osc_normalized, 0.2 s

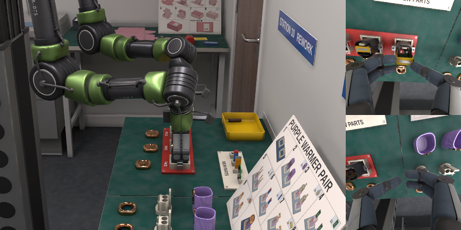R 434 -280 128, 3 3 -100, -2 -100 -3, 8, tips 0 -13 129, 12 12 130, -12 12 130. L 433 -101 125, 0 -3 -100, 1 -100 3, 26, tips 0 22 129, 12 -21 131, -12 -21 131. Base. Camera 410 -1378 706, 0 92 -39, 100 1 1

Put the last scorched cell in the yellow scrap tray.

[0.001, 0.035, -0.006, 0.002, 0.001, 0.007, 0.87, 0.000, 0.000, 0.000, 0.000, 0.000, 0.000, 0.000, 0.000, 0.000, -0.017, 0.133, 0.091, 0.000, 0.000, 0.000, 0.82, 0.000, 0.000, 0.000, 0.000, 0.000, 0.000, 0.000, 0.000, 0.000, 0.000, 0.000, 0.000]
